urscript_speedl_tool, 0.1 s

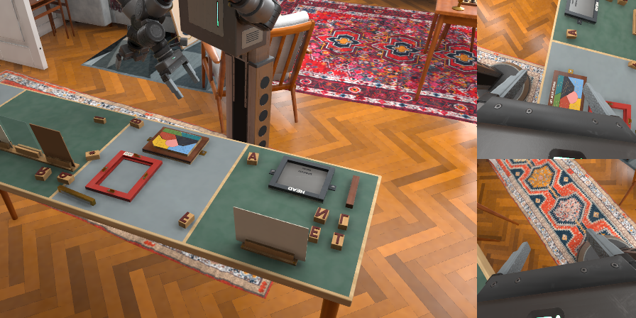R -465 869 1767, -36 82 45, 78 0 63, 110. L -172 754 1347, 54 81 -23, -39 0 -92, 110. Base. Camera 959, 0 62 78, 100 0 0

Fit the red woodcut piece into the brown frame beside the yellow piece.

halt
